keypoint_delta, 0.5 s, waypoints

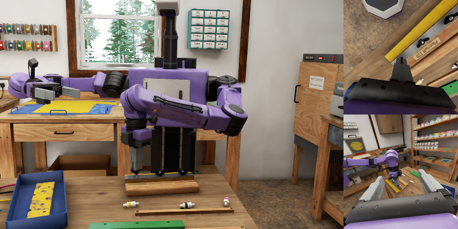R -341 140 974, 88 7 -47, -47 -5 -88, 94. L -103 349 909, 1 100 0, 72 0 -69, 3. Camera 413, 0 20 98, 100 -2 0

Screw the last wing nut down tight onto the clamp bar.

R500500500 L500506499493500502506500501
